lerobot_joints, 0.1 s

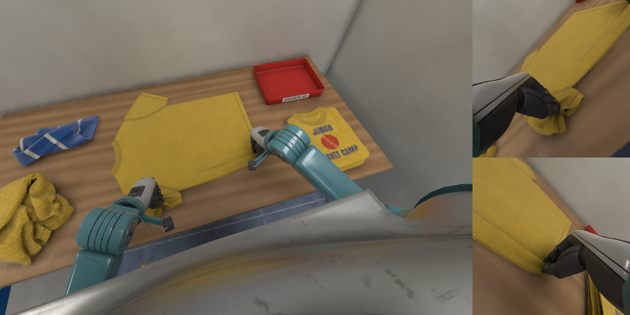R joints 3 22 -24 124 0 -79 32, 405 -185 18, 0 0 -100, 100 0 0, 0, tips 16 38 125, 21 51 126, 4 49 124. L joints -8 17 -27 134 -8 -80 27, 337 144 27, 0 -1 -100, -100 9 0, 0, tips 15 -42 125, 22 -46 124, 7 -51 126. Torso joints 327. Base. Head -18 61. Camera 123 -20 564, 45 -15 -88, -31 -95 0
{"right_j1.pos": 3.2, "right_j2.pos": 22.1, "right_j3.pos": -24.1, "right_j4.pos": 124.0, "right_j5.pos": -0.1, "right_j6.pos": -79.1, "right_j7.pos": 32.2, "right_grip.pos": 0, "right_thumb_x.pos": 15.7, "right_thumb_y.pos": 37.9, "right_thumb_z.pos": 125.2, "right_index_x.pos": 21.3, "right_index_y.pos": 51.2, "right_index_z.pos": 125.9, "right_middle_x.pos": 4.3, "right_middle_y.pos": 48.9, "right_middle_z.pos": 124.3, "left_j1.pos": -8.2, "left_j2.pos": 17.1, "left_j3.pos": -27.0, "left_j4.pos": 134.5, "left_j5.pos": -8.1, "left_j6.pos": -80.2, "left_j7.pos": 26.8, "left_grip.pos": 0, "left_thumb_x.pos": 14.7, "left_thumb_y.pos": -41.9, "left_thumb_z.pos": 124.8, "left_index_x.pos": 21.6, "left_index_y.pos": -46.5, "left_index_z.pos": 124.4, "left_middle_x.pos": 7.4, "left_middle_y.pos": -51.1, "left_middle_z.pos": 125.8, "t1.pos": 327.3, "forward.pos": 0.0, "left.pos": 0.0, "turn_left.pos": 0.0, "pan.pos": -18.1, "tilt.pos": 61.4}

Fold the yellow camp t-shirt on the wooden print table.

{"right_j1.pos": 4.0, "right_j2.pos": 22.0, "right_j3.pos": -23.8, "right_j4.pos": 124.9, "right_j5.pos": 0.4, "right_j6.pos": -80.7, "right_j7.pos": 31.9, "right_grip.pos": 0, "right_thumb_x.pos": 19.9, "right_thumb_y.pos": 76.2, "right_thumb_z.pos": 104.5, "right_index_x.pos": 18.2, "right_index_y.pos": 25.1, "right_index_z.pos": 111.9, "right_middle_x.pos": 5.2, "right_middle_y.pos": 38.9, "right_middle_z.pos": 118.4, "left_j1.pos": -4.9, "left_j2.pos": 16.0, "left_j3.pos": -26.6, "left_j4.pos": 136.0, "left_j5.pos": -6.6, "left_j6.pos": -85.0, "left_j7.pos": 25.5, "left_grip.pos": 0, "left_thumb_x.pos": 19.5, "left_thumb_y.pos": -78.3, "left_thumb_z.pos": 104.4, "left_index_x.pos": 17.4, "left_index_y.pos": -24.1, "left_index_z.pos": 111.5, "left_middle_x.pos": 4.6, "left_middle_y.pos": -37.1, "left_middle_z.pos": 117.8, "t1.pos": 327.4, "forward.pos": -0.1, "left.pos": 0.2, "turn_left.pos": 0.0, "pan.pos": -18.1, "tilt.pos": 61.4}
